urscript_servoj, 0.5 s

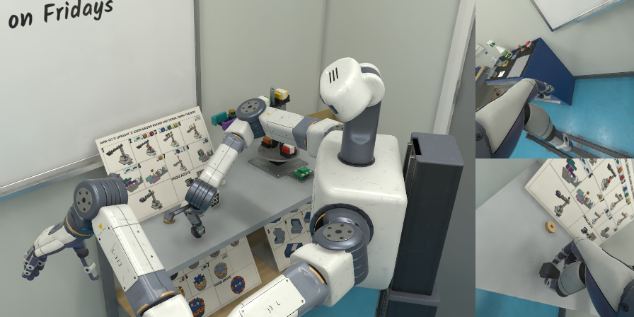R joints 84 40 -110 111 52 -102 119, 485 -252 49, -19 -18 -97, 67 -75 1, 14, tips 15 26 124, 15 67 126, 6 44 65, -10 41 58, -21 40 53. L joints 80 55 -52 100 65 -91 36, 599 309 331, 0 0 -100, -100 0 0, 96, tips 15 12 123, 21 -106 124, 4 -106 125, -13 -107 122, -28 -104 102. Torso joints 631. Base. Camera 121 1047 1039, 16 -86 -48, -98 -19 1
servoj([1.4606, 0.7057, -1.9127, 1.9367, 0.9071, -1.7753, 2.0752]) # right
rq_move(217) # right
set_thumb([0.015, 0.026, 0.124]) # right
set_index([0.015, 0.067, 0.126]) # right
set_middle([0.006, 0.044, 0.065]) # right
set_ring([-0.010, 0.041, 0.058]) # right
set_little([-0.021, 0.040, 0.053]) # right
servoj([1.3958, 0.9668, -0.9139, 1.7405, 1.1379, -1.5811, 0.6219]) # left
rq_move(0) # left
set_thumb([0.015, 0.012, 0.123]) # left
set_index([0.021, -0.106, 0.124]) # left
set_middle([0.004, -0.106, 0.125]) # left
set_ring([-0.013, -0.107, 0.122]) # left
set_little([-0.028, -0.104, 0.102]) # left
set_torso([0.631])
set_base([0.000, 0.000, 0.0000])

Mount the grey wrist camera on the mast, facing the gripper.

servoj([1.6854, 1.0636, -1.9658, 2.2431, 0.7975, -1.7112, 1.6367]) # right
rq_move(254) # right
set_thumb([0.017, 0.048, 0.118]) # right
set_index([0.018, 0.045, 0.119]) # right
set_middle([0.006, 0.045, 0.063]) # right
set_ring([-0.011, 0.042, 0.057]) # right
set_little([-0.022, 0.042, 0.051]) # right
servoj([1.3946, 0.9680, -0.9138, 1.7425, 1.1376, -1.5804, 0.6228]) # left
set_base([0.000, 0.000, -0.0002])
